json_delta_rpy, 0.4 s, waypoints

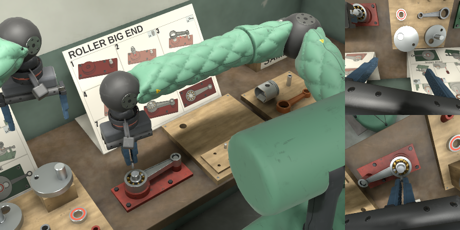R 560 247 950, 0 0 -100, -10 99 0, 6. L 628 431 1083, 2 5 -100, -2 100 5, 110. Camera -211 351 1743, 73 -21 -65, -31 -95 -5

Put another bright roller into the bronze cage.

{"right": {"position": {"x": -2.5, "y": 0.7, "z": -16.7}, "grip": 0.00}, "left": {"position": {"x": 0.1, "y": 1.3, "z": -1.0}, "rotation": {"roll": 0.0, "pitch": 0.2, "yaw": -0.1}}}
